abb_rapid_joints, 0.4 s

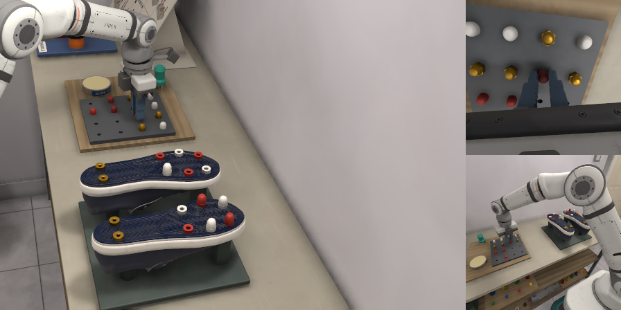R joints -39 34 82 0 64 27, 529 381 824, 1 0 -100, 21 -98 0, 14. Torso joints 294. Base. Camera 281 -868 1663, 30 74 -60, 95 -31 10
MoveAbsJ [-39.2,33.9,82.1,-0.4,63.8,27.3], vmax, fine, tool0;
g_MoveTo 14.2;
Set_torso [294.3];
Set_base [0.0,0.0,0.0];

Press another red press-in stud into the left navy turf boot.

MoveAbsJ [-35.8,27.4,84.4,-0.4,67.9,23.9], vmax, fine, tool0;
g_MoveTo 0.2;
